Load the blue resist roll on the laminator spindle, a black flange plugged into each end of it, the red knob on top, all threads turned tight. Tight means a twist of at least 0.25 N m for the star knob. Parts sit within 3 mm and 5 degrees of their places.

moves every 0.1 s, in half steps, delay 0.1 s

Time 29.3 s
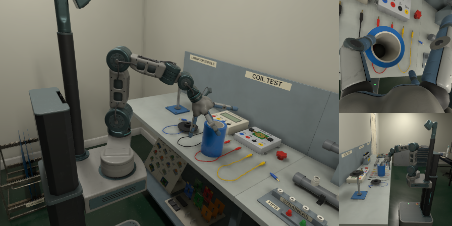C524 R562618486561579504505501400128t500424657i623500639m500571659r377500639e453547484

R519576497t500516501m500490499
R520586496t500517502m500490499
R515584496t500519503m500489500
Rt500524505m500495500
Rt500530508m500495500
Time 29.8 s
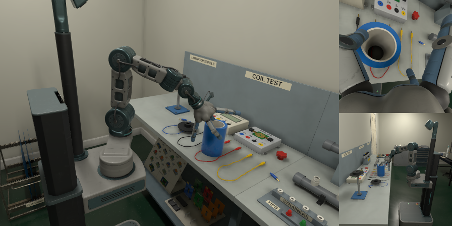C524 R565622482565576508501510401135t500404650i624500638m500558657r376500638e457547484

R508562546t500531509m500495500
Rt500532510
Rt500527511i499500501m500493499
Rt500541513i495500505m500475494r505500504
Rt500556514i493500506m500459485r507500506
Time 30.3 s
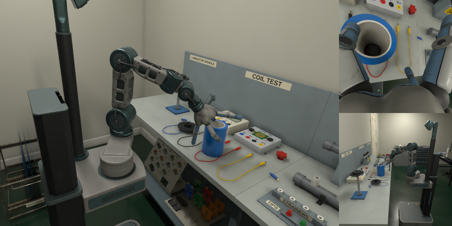C524 R565624478565576506496511401141t500391646i624500638m500551657r376500638e458547484

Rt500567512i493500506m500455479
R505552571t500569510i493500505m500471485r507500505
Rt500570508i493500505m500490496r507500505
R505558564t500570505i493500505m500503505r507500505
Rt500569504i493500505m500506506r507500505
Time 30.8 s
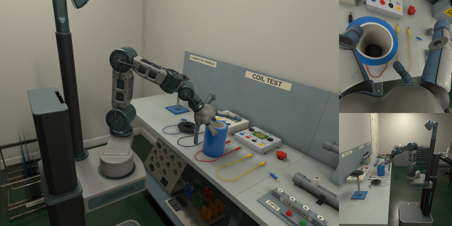C524 R565623478565576506496511401087t500398648i614500646m500504639r386500646e458547484

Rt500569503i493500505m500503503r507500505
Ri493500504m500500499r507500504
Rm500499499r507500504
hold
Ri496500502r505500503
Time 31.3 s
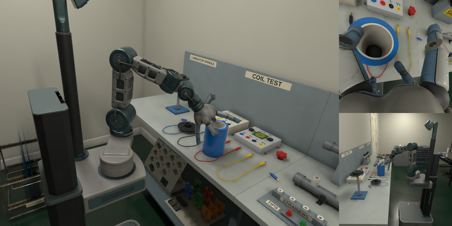C524 R565623479565576506496511401090t500399649i604500653m500508643r396500653e458547484

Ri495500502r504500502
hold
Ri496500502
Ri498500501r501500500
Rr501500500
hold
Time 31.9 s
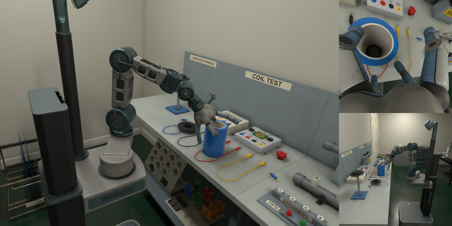C524 R565623479565576506496511401089t500399649i597500656m500507643r403500656e458547484

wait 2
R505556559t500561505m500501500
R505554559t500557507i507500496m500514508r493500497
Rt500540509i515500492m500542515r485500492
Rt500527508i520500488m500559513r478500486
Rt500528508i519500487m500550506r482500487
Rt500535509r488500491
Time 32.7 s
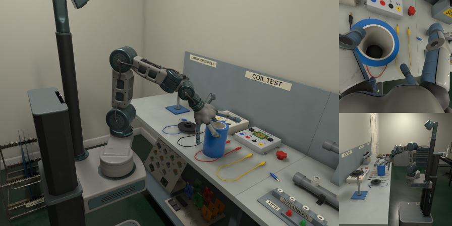C524 R565623478565576506496511401122t500401649i610500649m500542657r389500649e458547484

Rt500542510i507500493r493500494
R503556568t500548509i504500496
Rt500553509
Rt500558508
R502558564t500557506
